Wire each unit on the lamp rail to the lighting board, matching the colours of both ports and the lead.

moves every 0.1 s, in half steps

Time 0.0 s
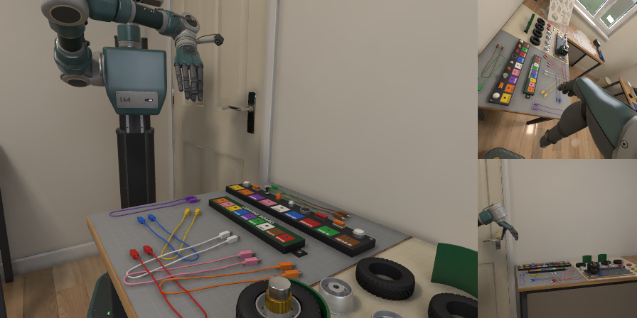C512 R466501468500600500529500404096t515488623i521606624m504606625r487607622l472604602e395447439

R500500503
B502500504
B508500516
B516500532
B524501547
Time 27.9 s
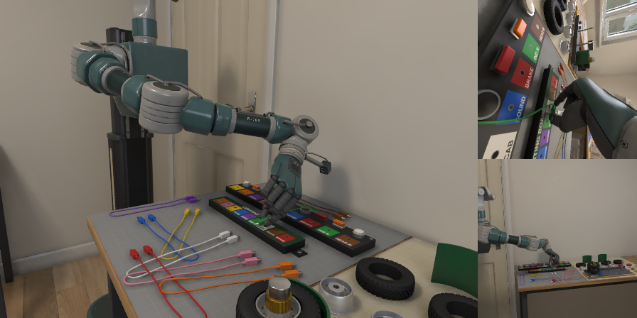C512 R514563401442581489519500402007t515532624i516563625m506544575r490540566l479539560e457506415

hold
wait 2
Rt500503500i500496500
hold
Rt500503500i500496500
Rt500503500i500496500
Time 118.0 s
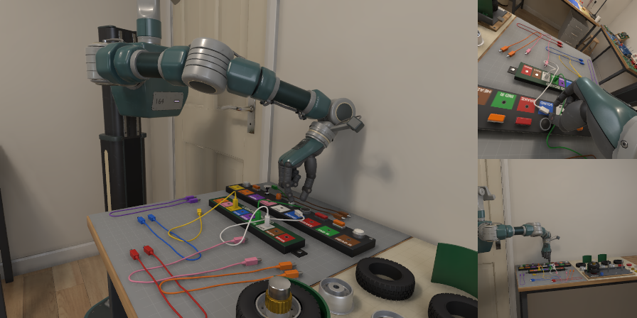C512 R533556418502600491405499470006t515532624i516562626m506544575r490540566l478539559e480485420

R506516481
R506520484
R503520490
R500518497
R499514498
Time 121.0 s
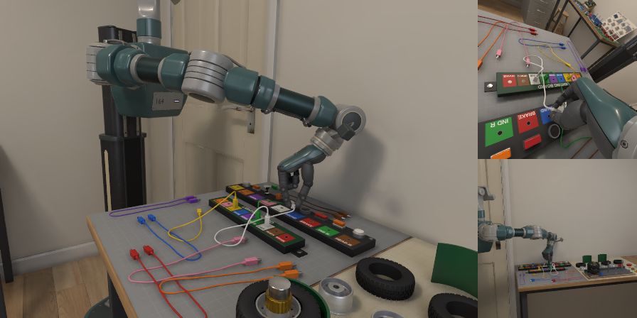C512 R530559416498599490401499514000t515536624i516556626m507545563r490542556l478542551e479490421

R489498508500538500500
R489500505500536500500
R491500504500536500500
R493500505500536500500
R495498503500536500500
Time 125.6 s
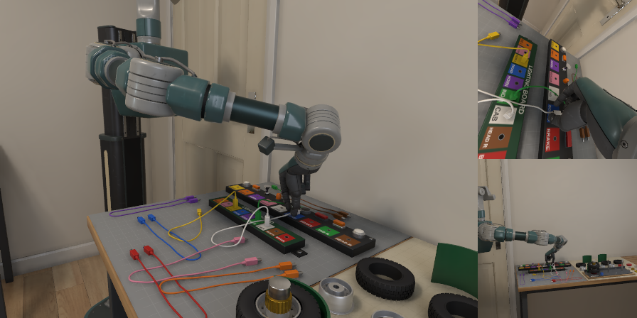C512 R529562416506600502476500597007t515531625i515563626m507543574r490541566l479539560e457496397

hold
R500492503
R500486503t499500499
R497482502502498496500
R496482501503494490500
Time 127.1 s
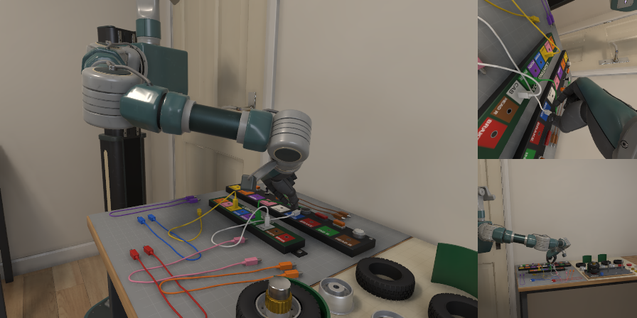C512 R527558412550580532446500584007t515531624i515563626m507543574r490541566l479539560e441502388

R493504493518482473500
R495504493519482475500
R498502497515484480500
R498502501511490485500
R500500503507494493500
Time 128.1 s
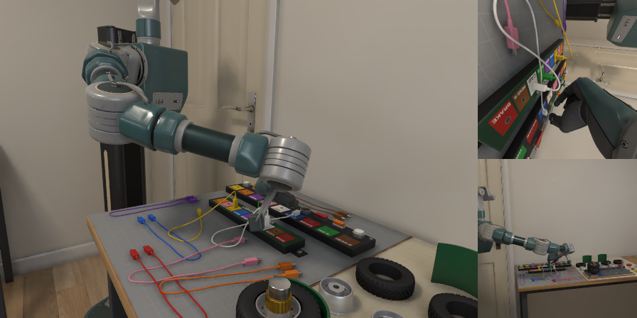C512 R526558411558561554433499574007t515531624i515563626m507543574r490541566l479539560e442508391

R512504506497490500500
R516510513497492500500
R515514514
R509516513500498500500
R505516511
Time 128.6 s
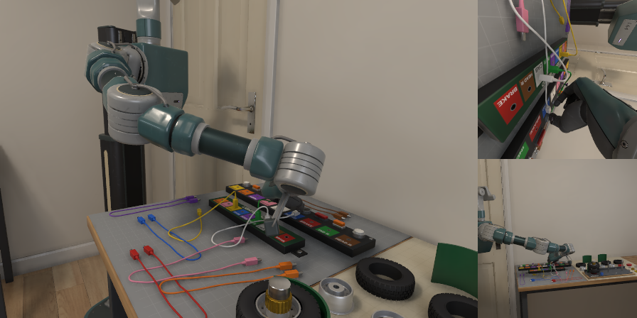C512 R530561414555561557428500570007t515531624i515563626m507543574r490541566l479539560e449509395

R503514508
R501512504
R500508503
R497504502
hold
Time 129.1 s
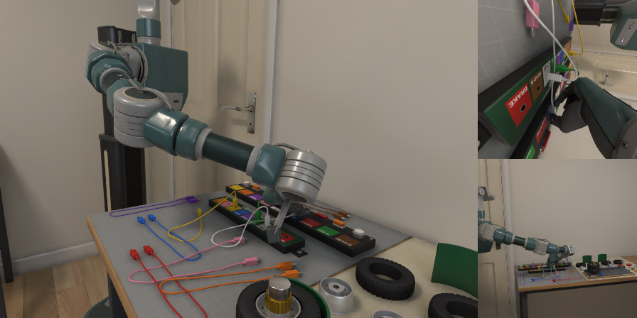C512 R531564414555561557428500570007t515531624i515563626m507543574r490541566l479539560e450510396

hold
R500498503
Rt500501501i500496500
Rt501503501i501494500
Rt501504500i501494500
Rt500506500i501493500
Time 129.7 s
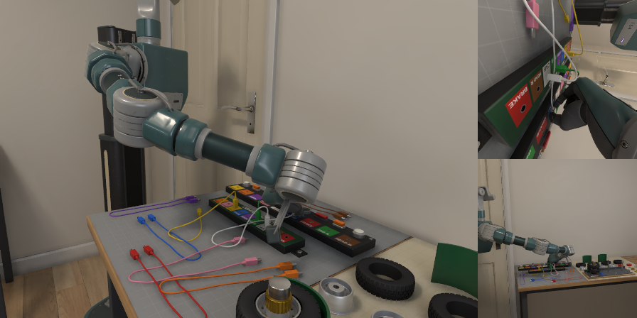C512 R531564414555561557428500570002t515534625i516558626m507543574r490541566l479539560e450510396

Rt500505500i501493500
Rt500502499i501496498
Rt500506497i501492496m500500498r500500499l500500498
Rt501509497i502490496m500500497r500500497l501500497
Rt501506498i501494498m500500497
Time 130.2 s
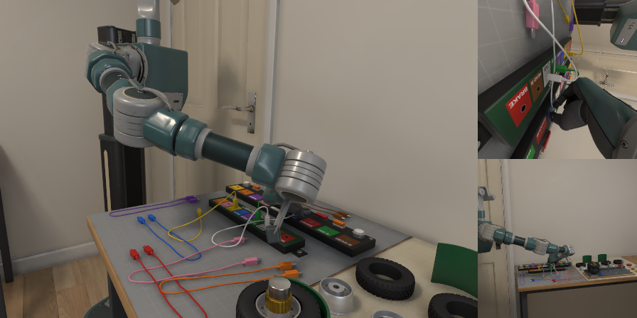C512 R531564414555561557428500570000t515535624i516556626m507543572r490541564l479539558e450510396

Rt501505499i501496499m500500497r500500497l501500497
Rm500500497r500500497
Rr500501498l500501498
hold
R498496504t501508498i501493498
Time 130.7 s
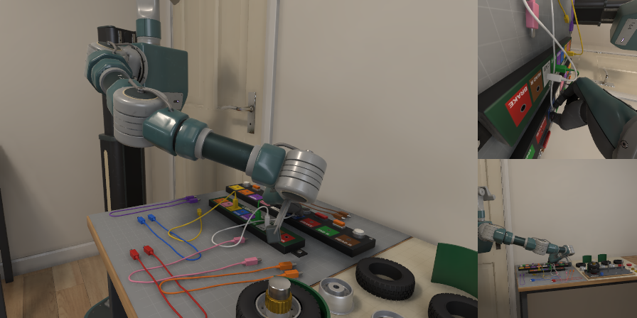C512 R531563414555561557428500570000t515535624i516556626m507543568r490541561l479540555e450510396

R498478504t502513496i502488496m500501498r499501498l500501499
R500458503498498501500t501509497i501491497m500500497r499500497l500501498
R500442503493492505500t501508498m500500497r500501497
R501436504488486511500m500501497r500501498l500501498
R503440505483480514500
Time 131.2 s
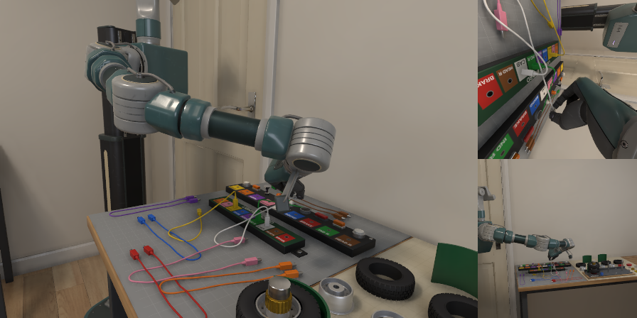C512 R530551414548567556423500564000t515535625i516556626m507545564r490542557l478541552e451504394

R505448507480476517500
R501464509477474516500
R500480510477474516500t501509497r500500499
R499490508476474514500t501508497i501492497
R500494510475474513500
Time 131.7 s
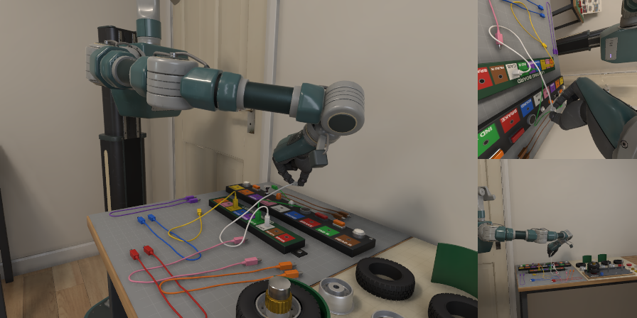C512 R530545415524584549410500544000t515535624i516556626m507545564r490542556l478542552e464494402

R498496511474474511500e541474537
R498496511474474511500e538464540
R498496511472474510500e535464536
R498496511473474507500e529470531
R496498512473476507500e520480525
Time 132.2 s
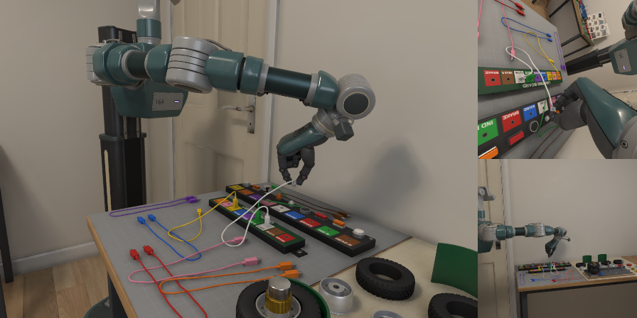C512 R529545416507595531402500521000t515535624i516556626m507545564r490542556l478542552e473485411

R495496511473476507500e519478523
R496498512473474504500e514482520
R496498512472474502500
R496500512471474501500
R496498512471474501500
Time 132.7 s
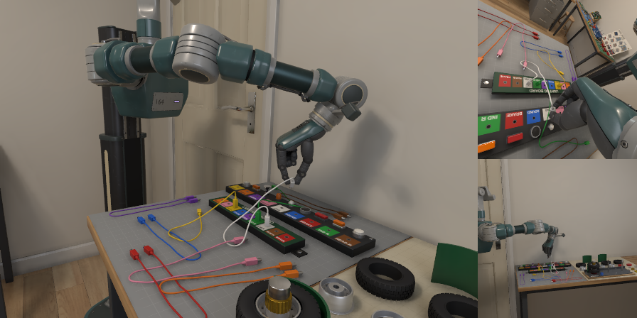C512 R529545417500600506400500497000t515535624i516556626m507545564r490542556l478542552e476479414

R495496513473476500500
R494498512473476497500
R494500512472474495500
R494500512472474495500
R494500512474474494500
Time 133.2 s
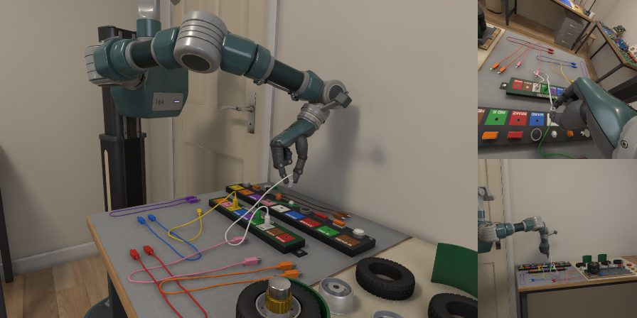C512 R527545419505598481404499474000t515535624i516556626m507545564r490542556l478542552e476473416

R491500511475474493500
R491502511474476491500
R492508510473476490500
R492514510475474488500
R492518510476474487500
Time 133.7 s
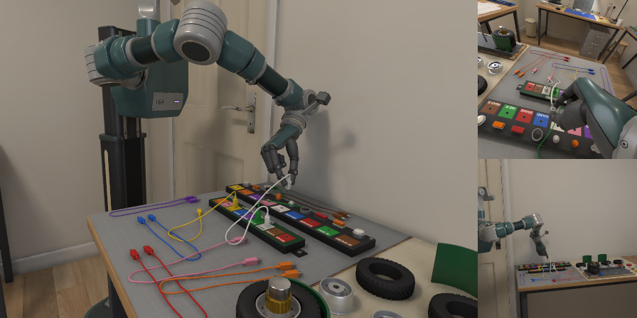C512 R526547420521590461413499451000t515535624i516556626m507545564r490542556l478542552e476468417

R491522509476476487500
R492522506478476486500
R496516505482480488500
R498510504488486489500
R498504504494492495500
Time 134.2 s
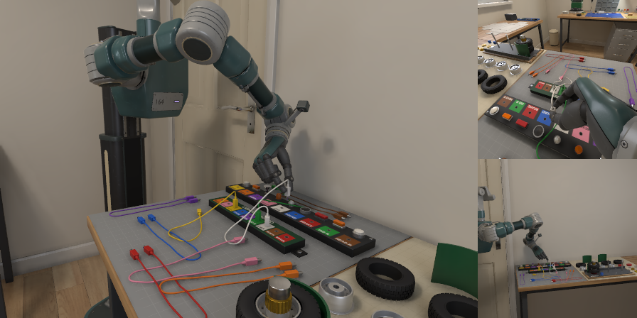C512 R526552421538580453423500437000t515535624i516556626m507545564r490542556l478542552e477468419

R497500502
hold
hold
R496506515498500501500t502508498
R494514529497502502500
R493522532498502504500
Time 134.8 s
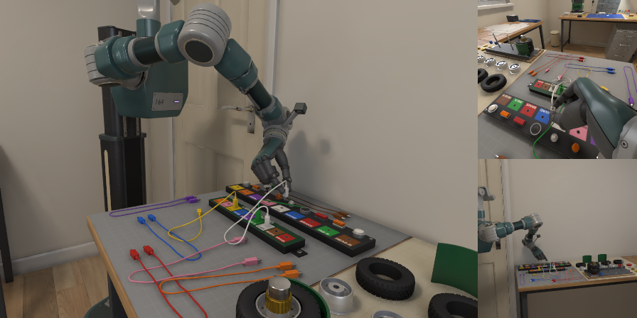C512 R525553423537579452423498436000t516535624i516556626m507545564r490542556l478542552e479469421

R494524526498500504500
R494522516
R497518507
R500512503
R500508503
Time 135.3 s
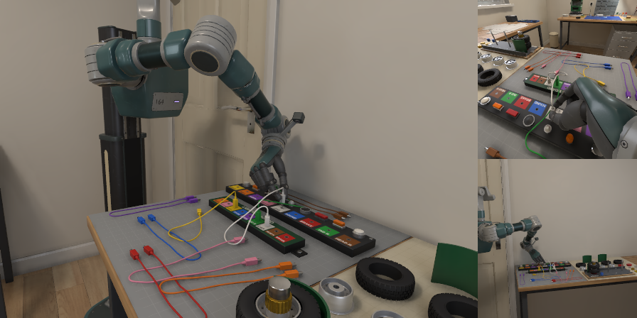C512 R524558427536579451423496436000t516535624i516556626m507545564r490542556l478542552e481474423

R500508503
R500508503
R500506503
R500506503t500509497
Rt500511497i502490497
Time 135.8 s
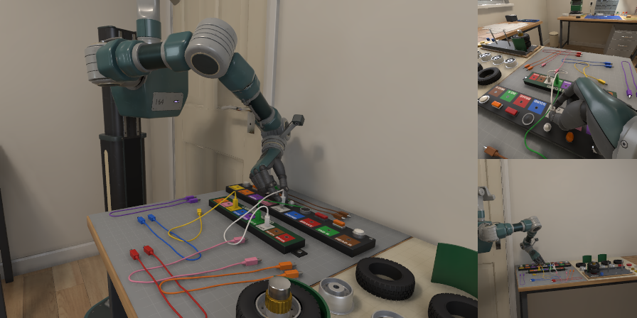C512 R524560427536579451423496436000t517535624i516555626m507545564r490542556l478542552e481475424

Rt500512496i502488496m500500499l500500499
Rt500514496i502486495r500501499
Rt500515495i503484494
Rt500516494i503483493
hold
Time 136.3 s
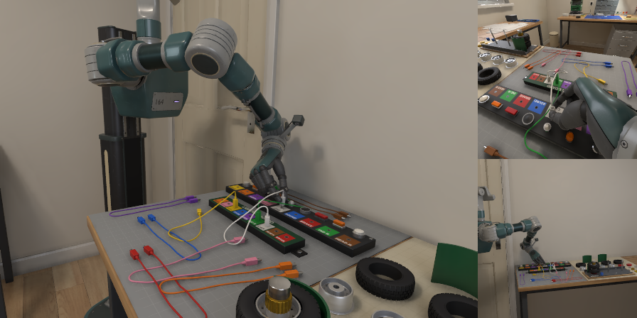C512 R524560427536579451423496436000t517536624i517556626m507545563r490543556l478542551e481475424

R498504501t501519492i503479490
R500508503t503527487i506472485
R500512503t503529487i506471485
R500514503
R502518503t502528487
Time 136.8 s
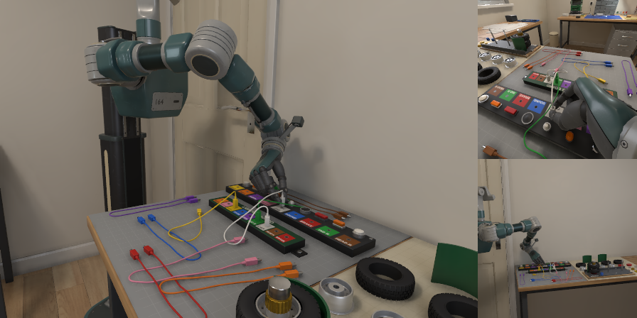C512 R524561427536579451423496437000t517537624i516555625m507545563r490543556l478542551e482476424

R502518503501500502500
R501520502e500524497
R500520503e499524496
R498518504e497524492
R500506503
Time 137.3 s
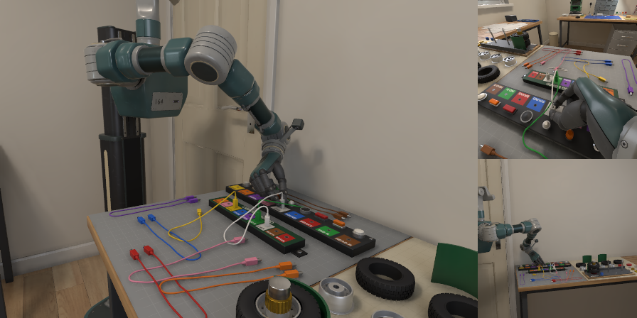C512 R524562427536579450423495437000t518538623i516556626m507545563r490543556l478542551e481479423

R500498500i506470484
R500498500
R498498501
hold
Rt502525489i505473486
Rt501516494i503482492
Rt500506498i501494498
Rt500499500i500501500
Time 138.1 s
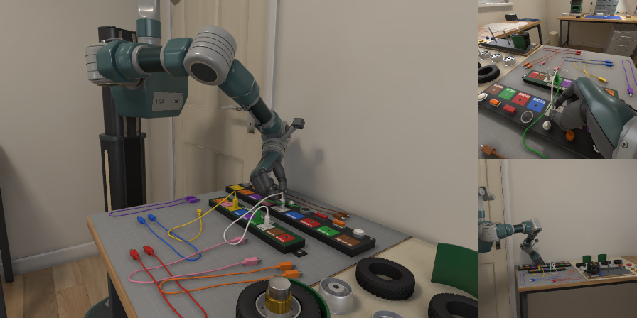C512 R524562427536580451423496436000t517537624i516556626m507545563r490543556l478542551e481479423

Rt500499500i500501500
Rt500499500i500501500
Rt500498500i500502500
Rt500496500i500504500
hold
Rt499499500m500498503r500498504l500499503
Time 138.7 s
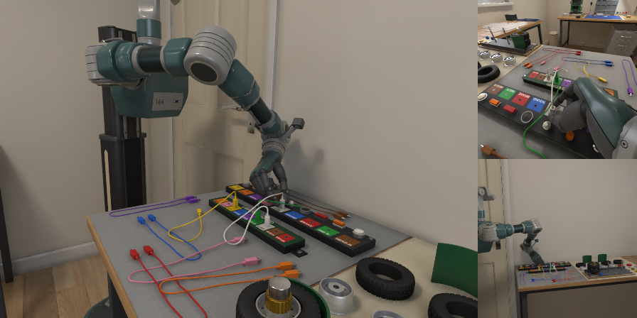C512 R524562427536580451423496436006t517532624i516561626m507545563r490543556l478542551e481479423

Rm500498505
Rt499500500m500499507r500498507l501498506
R500498503i499500499
R498494504r500500504l500500503
R491484511m499500502r500500502l500500502
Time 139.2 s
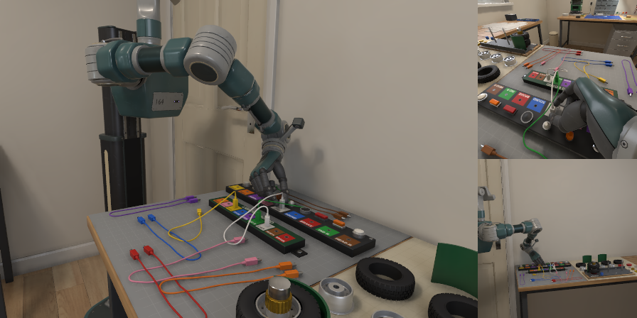C512 R524562427536580451423496436006t516532624i515562625m507543570r490541564l478539557e481478422

R485474520m499500502r500500502
R481464525504500502500m500500502
R480460524509500506500m500500502r500500501l501500501
R481458518516502513500m500500502
R479460512524502520500
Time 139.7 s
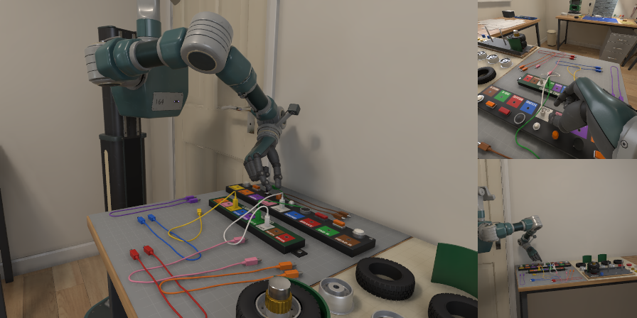C512 R519553433532584457423496436006t516532624i515562625m506543573r490540566l479539559e479472420

R474462498528500522500
R466466487528500522500
R453474479528500522500e454474449
R441482475528500522500e453466455
R430490471528500522500e446470450
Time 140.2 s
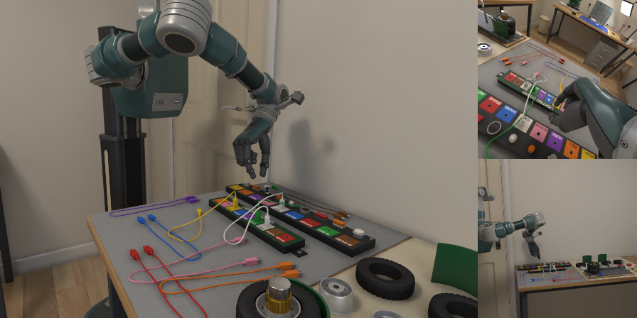C512 R508545429513597481423497436006t516532624i515562625m506543574r490540566l479539559e468464408

R425496470528502522500e437488442
R421500468529502524500
R423498466527500525500
R422500469527500525500
R422500469528500522500
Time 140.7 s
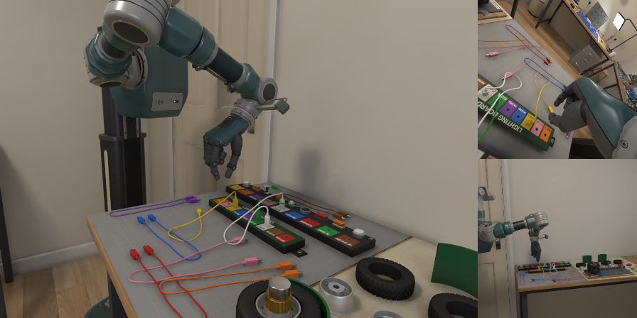C512 R486545421491599507423498436006t516532624i515562625m506543574r490540566l479539559e450464393

R422502469528500522500
R421502468526500523500
R424510468526500523500
R425518470528500522500
R432536472529500524500
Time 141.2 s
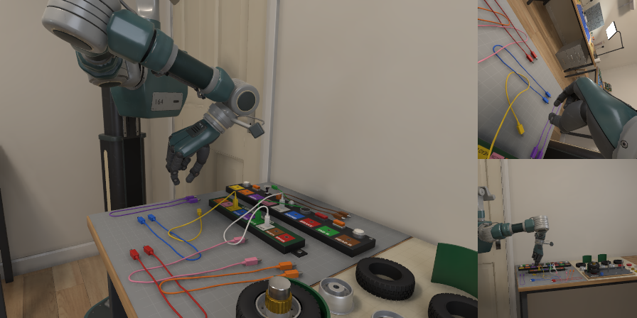C512 R465547413472590533424499435006t516532624i515562625m506543574r490540566l479539559e431469383

R442550477529500524500e475534488
R457558481526500523500
R471556486525500522500
R483542493521498517500
R493526497515498511500
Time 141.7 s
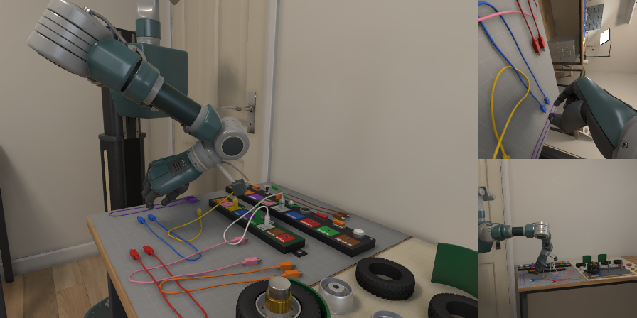C512 R453560409455572553424500435006t516532624i515562625m506543574r490540566l479539559e429479381

R498510501507500507500
R500502503
hold
hold
R493506507499500498500
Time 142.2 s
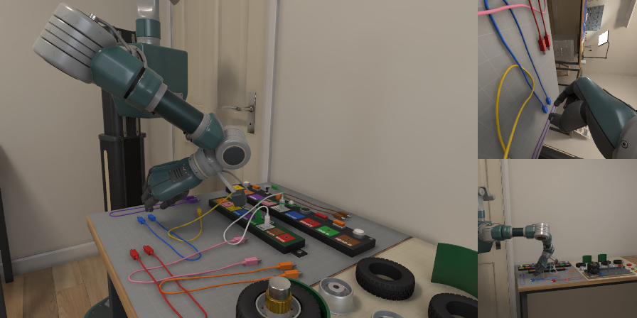C512 R453561409453568556424500435006t516532624i515562625m506543574r490540566l479539559e430480382

R488512514
R486518515
R491518511
R494518509
R497518507
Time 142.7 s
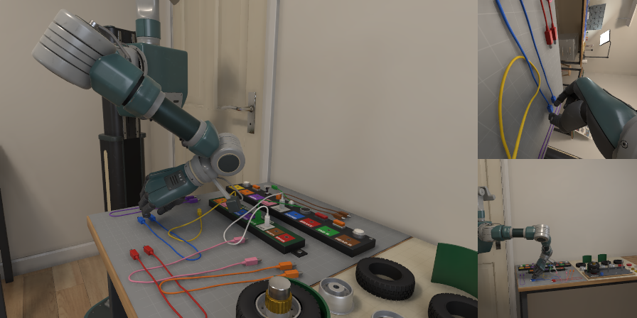C512 R451566412453569556424500435006t516532624i515562625m506543574r490540566l479539559e430483382

R498514504
R500508503
R500504503
hold
Rt500500501
Rt500502500i500497500
Rt500505499i501495499m500500498r500500497l500500498
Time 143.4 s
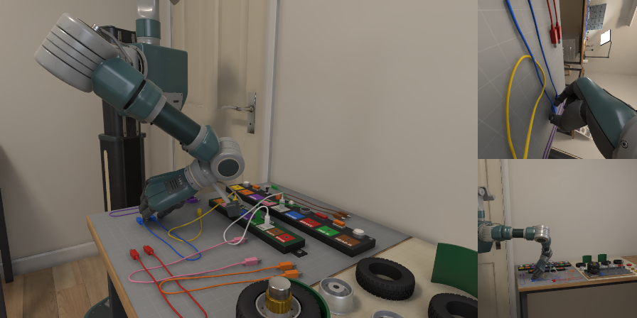C512 R451568412453569556424500435005t515533624i515562625m506543574r490540566l479539559e431484382

Ri501494499m500500497
Rt500504499i501495499m500500497r500500497l500500497
Rt500501500i500498500m500500497r500500497
Rt500501500i500498499m500500497l500501498
Rt500502500i500497499r500501498l500501498
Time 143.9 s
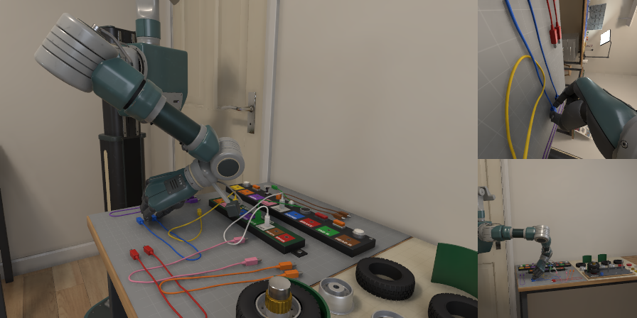C512 R451568412453569556424500435000t515535624i516558625m506543569r490541561l479540555e431484382

Rt501503499i501496499m500501498r500501498
R500496503i500497499m500501498
R500478503t501505498i501494498m500501498r499501498l500500499
R501454502499500498500t500505499i501495499m500500497l500501498
R504438502491498491500i501495499m500500497r500501498
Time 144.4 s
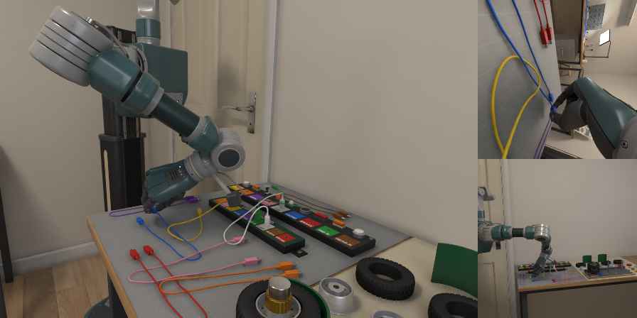C512 R451562412454570555424501435000t515536623i516557625m507544565r490542558l478541553e429482381

R509432506484498487500t500506499r500501498l500501498e478452496
R519430506477496482500i501494498e486448500
R527436508472496478500t501507498m500501499
R537450508471496476500
R545464508473494475500
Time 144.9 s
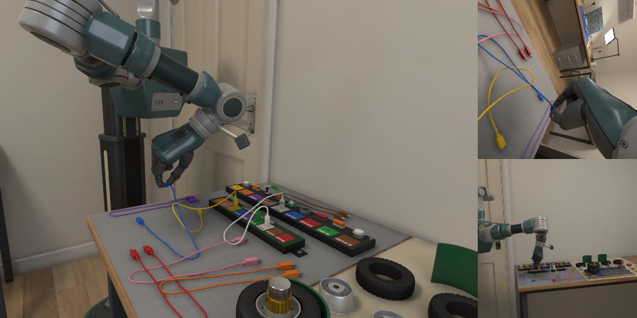C512 R459547412468588535426500432000t515537624i516557625m507545563r490543557l478542551e426469382

R547480508473494475500
R547490508473496475500
R549496507473496475500
R550498509474496474500
R549498510473496472500
